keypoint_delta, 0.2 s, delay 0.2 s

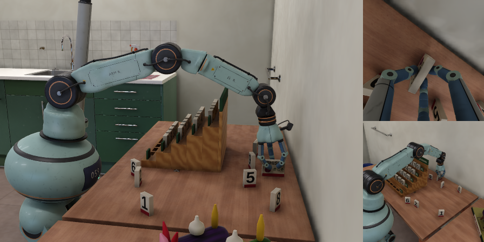R 327 465 1268, 19 98 -1, -11 1 -99, 22, tips 0 -22 147, 15 9 147, -15 9 147. Base. Camera 1333, 0 24 97, 100 0 0

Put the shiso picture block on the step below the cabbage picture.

R500500500498500480502500520t500503499i490494497m508494497
